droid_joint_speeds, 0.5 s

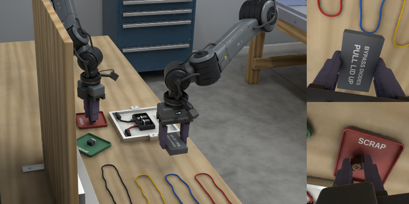R joints -3 46 -45 92 -43 -45 126, 244 -298 33, 0 0 -100, -60 -80 0, 23. L joints 25 -1 -36 55 -46 -71 -72, 455 17 93, 0 0 -100, 49 -87 0, 53. Torso joints 755. Base. Camera 1694 175 818, -89 -16 -43, -19 98 4

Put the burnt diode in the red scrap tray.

[0.00, 0.00, 0.00, -0.01, 0.00, 0.00, 0.00, 0.58, 0.00, 0.00, 0.00, 0.00, 0.00, 0.00, 0.00, 0.54, 0.000, 0.000, 0.000, 0.000]
